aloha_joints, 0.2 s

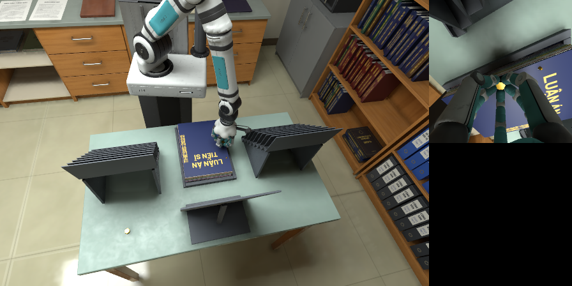R joints -55 31 132 -1 17 123, 277 306 76, 0 0 -100, 38 -93 0, 16, tips 0 -16 146, 15 -5 146, 9 13 146, -9 13 146, -15 -5 146. Torso joints 753. Base. Camera 907 184 978, -57 7 -82, 2 100 8
[-0.955, 0.539, 2.299, -0.010, 0.302, 2.147, 0.10, 0.000, -0.016, 0.146, 0.015, -0.005, 0.146, 0.009, 0.013, 0.146, -0.009, 0.013, 0.146, -0.015, -0.005, 0.146, 0.753, 0.000, 0.000, 0.000]

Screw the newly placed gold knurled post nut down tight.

[-0.954, 0.540, 2.296, -0.009, 0.306, 2.314, 0.11, 0.000, -0.016, 0.146, 0.016, -0.004, 0.146, 0.009, 0.014, 0.145, -0.009, 0.013, 0.146, -0.015, -0.004, 0.146, 0.753, 0.000, 0.000, 0.001]
